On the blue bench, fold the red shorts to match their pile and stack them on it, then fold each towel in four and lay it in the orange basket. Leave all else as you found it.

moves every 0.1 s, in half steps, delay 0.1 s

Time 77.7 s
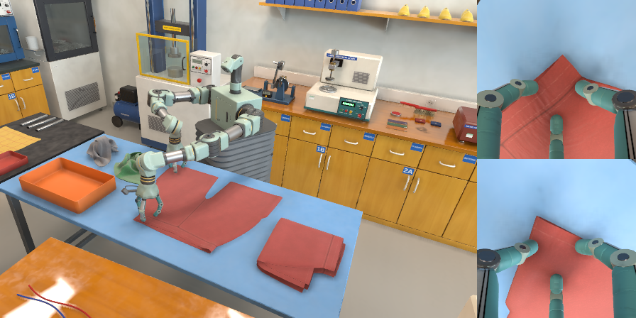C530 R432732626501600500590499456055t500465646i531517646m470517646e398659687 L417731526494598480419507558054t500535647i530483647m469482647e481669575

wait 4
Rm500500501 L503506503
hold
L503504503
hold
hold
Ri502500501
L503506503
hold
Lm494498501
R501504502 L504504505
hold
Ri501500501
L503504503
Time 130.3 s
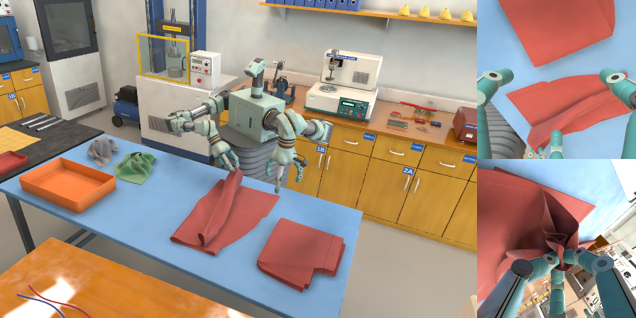C530 R507707585556568453566429476004t500499647i510510646m488509644e427683663 L553669509500600500469500405118t500567647i558466647m442467647e596638558

R435496527500506500500e464498550 B491516511
R438496529500506500500e466498549 B492515511
R440496528500506500500 B492515511
R442498527500506500500 B493514511
R443498525500506500500 B493514511
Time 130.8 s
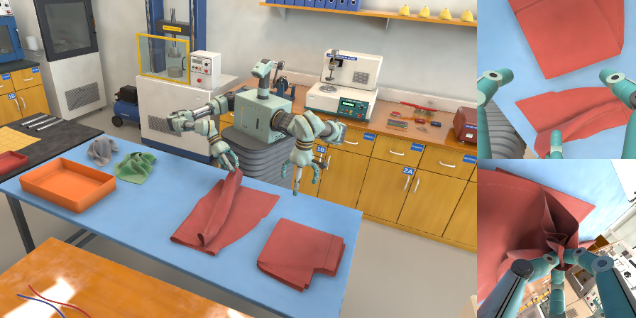C530 R507707586556568453566429476004t500499647i510510646m488509644e428682665 L569669506500600500473500404118t500567647i558466647m442467647e609638557

R447498524500506500500 B493513510
R449498523 B493513509
R452496522500504500500 B494512508
R454496521500504500500 B495511508
R458496518500504500500 B495509508
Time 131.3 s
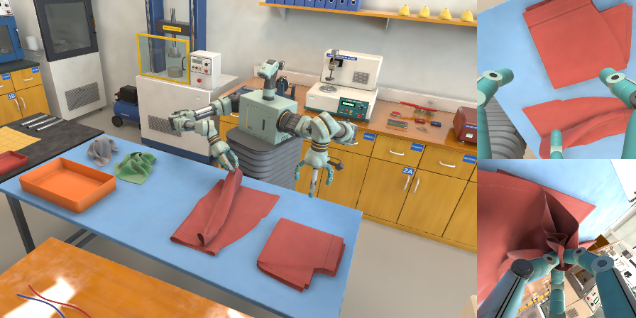C530 R507707586556568453566429476004t500499647i510510646m488509644e431683667 L582669505500600500476500403118t500567647i558466647m442467647e620638557

R461498517500504500500 B495508507
R468498517 B496508506
R471498516498504501500 B497507505
R477498512 B497506504
R480498509 B497504503
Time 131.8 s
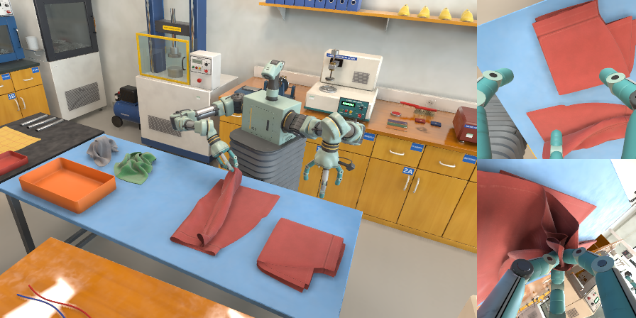C530 R506707586556568453566429475004t500499647i510510646m488509644e432683669 L590669505500600499479500402118t500567647i558466647m442467647e628638557

R482496510 B498504503
R488496508
hold
R502498499 B500500500
B500501501
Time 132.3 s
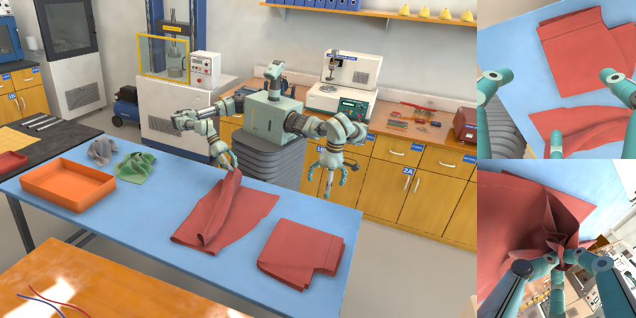C530 R505707586556568453566429476004t500499647i510510646m488508644e433683670 L593669504500600500480500402118t500567647i558466647m442467647e631638557

R501496504 B500503502
R494496508500502500500 B500504502
R489496512 B499505503
R482496516 B499506504
R477498520500502500500 B500508505
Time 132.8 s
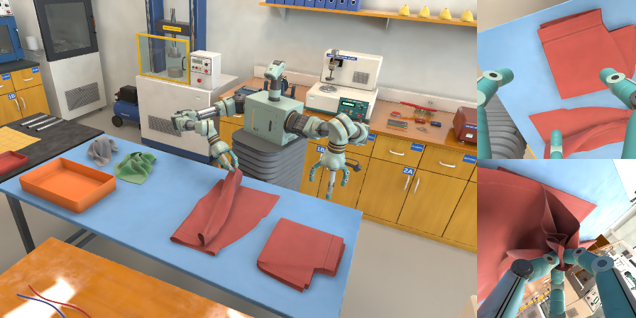C530 R507707585556568453566429476004t500499647i510510646m488508644e434683669 L595669503500600500480500402118t500567647i558466647m442467647e632638557

R476498523500502500500 B500509506
R472498524500504500500 B500509507
R469498527 B499510507
R466496530500504500500 B500511507
R462498533500504500500 B499513508
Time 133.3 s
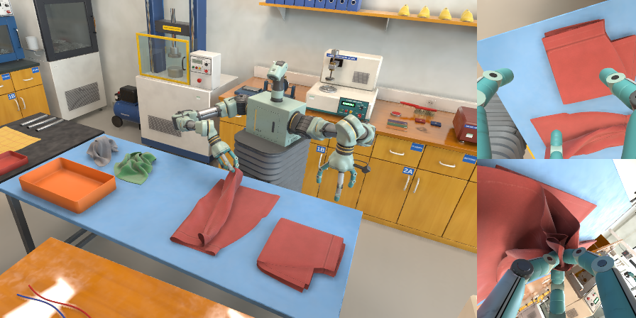C530 R507707585556568453566429476004t500499647i510510646m488508644e435683669 L602669501500600500482500402118t500567647i558466647m442467647e638638556

R461498534500504500500 B500514510
R457498535500506500500 B499515510
R456496538 B500515510
R452498539500506500500 B499516510
R449498542500506500500 B499516511
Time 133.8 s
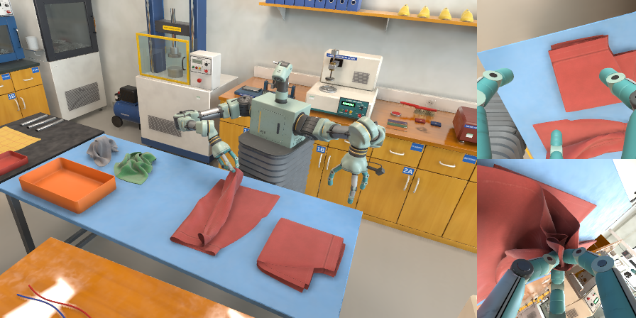C530 R507707585556568453566429476004t500499647i510510646m488508644e437683670 L614669498500600500485500401118t500567647i558466647m442467647e648638554

R447498545500506500500 B499517512
R447496545500506500500e483490564 B499517512
R445498545500506500500 B500518512
R445498545500506500500 B499518512
R444498548500506500500 B499519513
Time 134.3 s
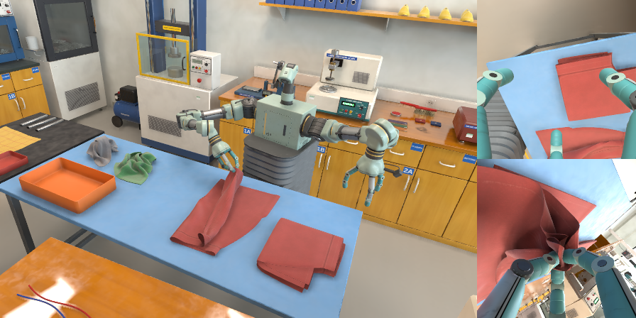C530 R507707585556568453566429476004t500499647i510510646m488508644e440682672 L627669496500600500489500401118t500567647i558466647m442467647e659638552

R442498548500506500500 B499519513
R442496548500506500500 B500519513
R442498546500506500500 B499518512
R442498546500506500500 B499518512
R442498548500506500500 B499518512
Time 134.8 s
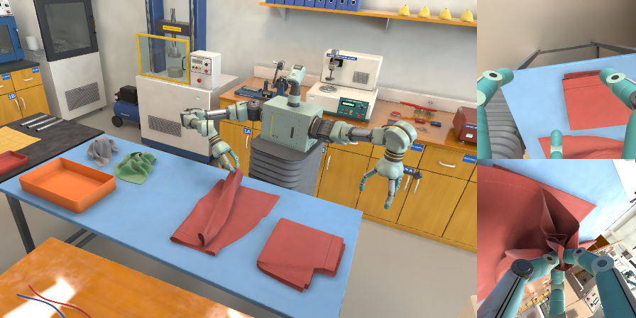C530 R507707585556568453566429476004t500499647i510510646m488508644e445681675 L643669493500600500494500400118t500567647i558466647m442467647e672638551

R444496548500506500500 B500519513
R445498545500506500500 B499518512
R447498543500506500500 B499518512
R449498542500506500500 B499517511
R449498542500506500500 B500516511
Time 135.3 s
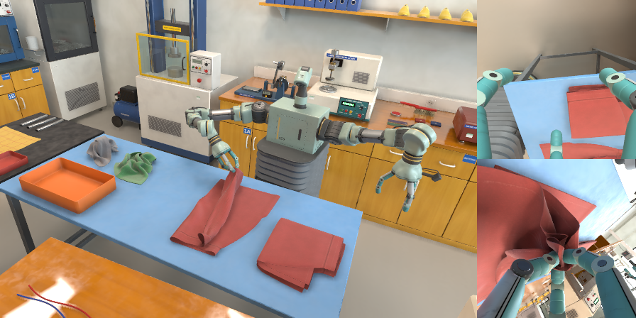C530 R507707585556569453566429476004t500499647i510510646m488508644e452679678 L657669491500600500498500400118t500567647i558466647m442467647e684638550

R452498539500506500500 B500515510
R452498539 B499515510
R456498538499504498500 B499514509
R459496536500504500500 B499513509
R462496533500504500500 B500512508
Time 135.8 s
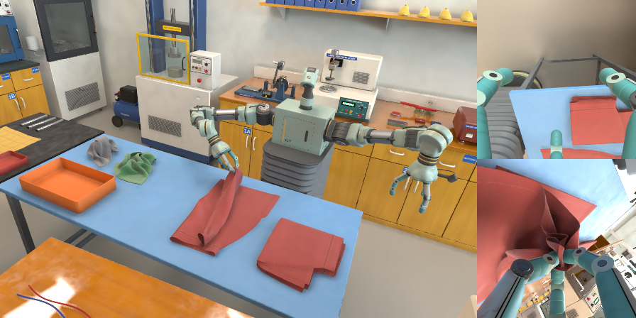C530 R507707585556568453566429476004t500499647i510510646m488508644e458677681 L670669490500600500501500400118t500567647i558466647m442467647e695638550

R463498529500504500500 B500512508
R466498526500504500500 B500510507
R470498524 B499509506
R474498523500504500500 B499508505
R478498522 B500507505
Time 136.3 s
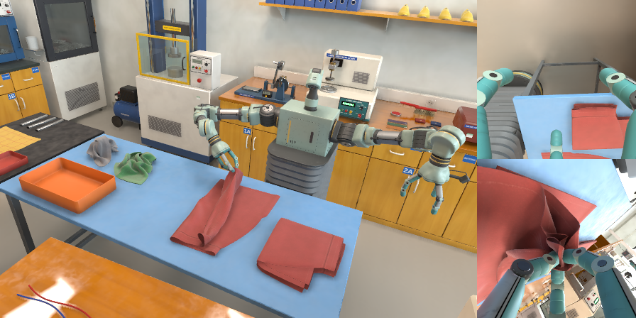C530 R507707585556569453566429476004t500499647i510510646m488508644e463676682 L679669489500600500504500400118t500567647i558466647m442467647e702638550

R482498516 B500505504
R485498511 B500504503
R489498510 B500503502
R492498509498502501500 B500502501
hold
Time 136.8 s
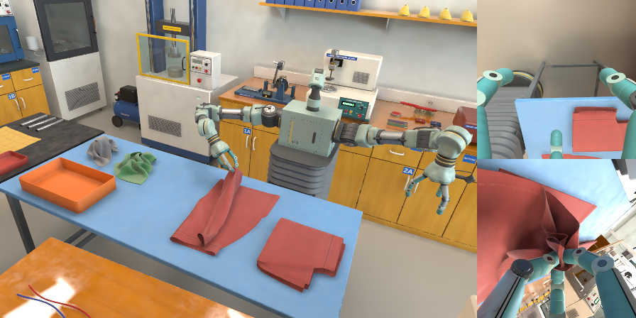C530 R506707586556569453566429475004t500499647i510510646m488508644e465675683 L684669489500600500505500400118t500567647i558466647m442467647e706638550

hold
hold
hold
hold
R506490500504500507500
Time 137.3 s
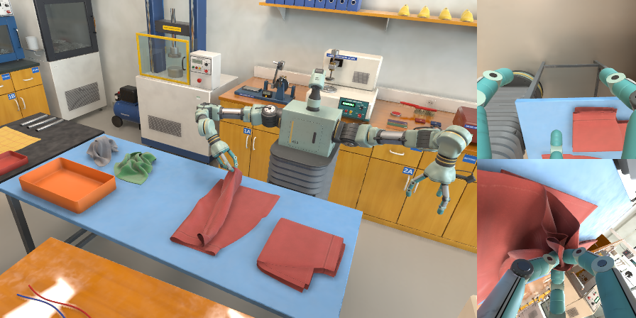C530 R506707586555568452566429475004t500499647i510510646m488508644e466674684 L684669489500600500505500400118t500567647i558466647m442467647e706638550

R511482496509502514500
R519476494513502521500
R520474491516502524500
R522474491519502527500
R524474490519502527500
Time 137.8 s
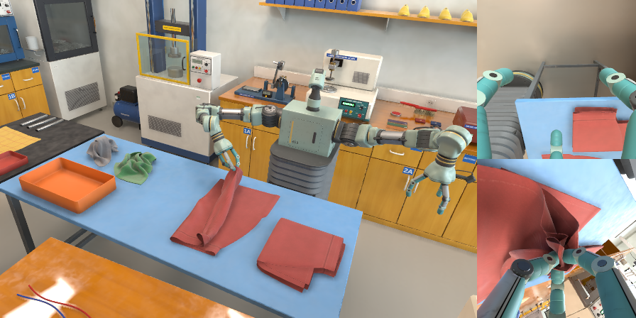C530 R508705585547577457573438470004t500499647i510510646m488508644e465673679 L684669489500600500505500400118t500567647i558466647m442467647e706638550

R528474489520502529500
R530474488521502531500
R531474486521502533500
R531478486524502534500
R535480484524502534500
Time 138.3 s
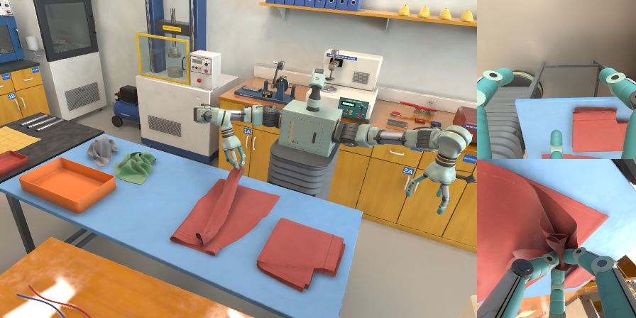C530 R513701583530590468583459462004t500499647i510510646m488509644e464669663 L684669489500600500505500400118t500567647i558466647m442467647e706638550

R535484484524502536500
R539488483523502537500
R539492483523502539500
R543496484521502539500
R545498483521502539500
